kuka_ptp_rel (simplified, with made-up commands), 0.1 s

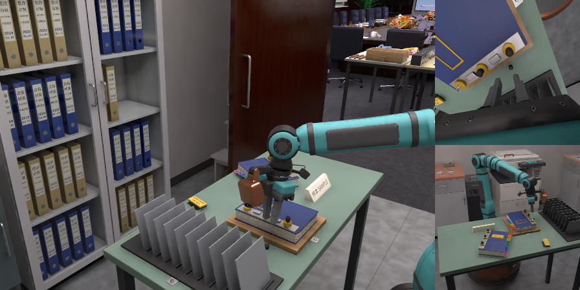R joints -41 -16 117 7 74 -42, 382 317 96, -1 15 -99, -99 14 3, 26. Base. Camera -248 1011 695, 72 -58 -38, -62 -78 0

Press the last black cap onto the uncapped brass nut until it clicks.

PTP_REL {A1 0.27, A2 0.06, A3 0.75, A4 1.01, A5 -0.79, A6 -4.70}
